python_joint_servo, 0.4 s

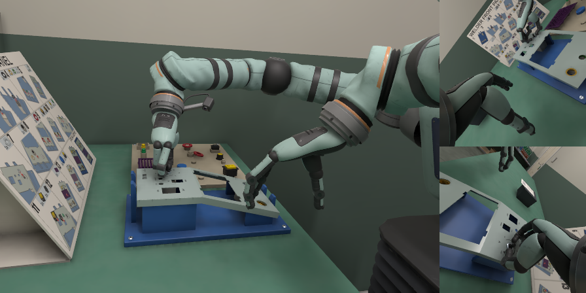R joints 107 54 -78 66 146 -74 -29, 672 -124 59, 1 0 -100, 21 98 0, 9, tips 15 24 90, 15 54 91, 6 38 54. L joints 126 59 -87 127 97 -95 125, 504 57 97, 4 0 -100, -100 7 -4, 81, tips 13 10 103, 17 -88 105, 3 -88 105. Torso joints 102. Base. Camera 661 447 294, -15 -94 -29, -99 13 7
right.servo_j([1.860, 0.944, -1.365, 1.145, 2.542, -1.299, -0.509])
right.gripper.move(0.009)
right.move_thumb(0.015, 0.024, 0.090)
right.move_index(0.015, 0.054, 0.091)
right.move_middle(0.006, 0.038, 0.054)
left.servo_j([2.204, 1.030, -1.514, 2.225, 1.701, -1.656, 2.183])
left.gripper.move(0.081)
left.move_thumb(0.013, 0.010, 0.103)
left.move_index(0.017, -0.088, 0.105)
left.move_middle(0.003, -0.088, 0.105)
torso.move(0.102)
base.move(0.000, 0.000, 0.000)

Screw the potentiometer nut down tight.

right.servo_j([1.858, 0.943, -1.364, 1.141, 2.545, -1.304, -0.513])
right.gripper.move(0.003)
right.move_thumb(0.015, 0.028, 0.090)
right.move_index(0.016, 0.049, 0.092)
right.move_middle(0.006, 0.037, 0.063)
left.servo_j([2.203, 1.030, -1.514, 2.224, 1.701, -1.655, 2.182])
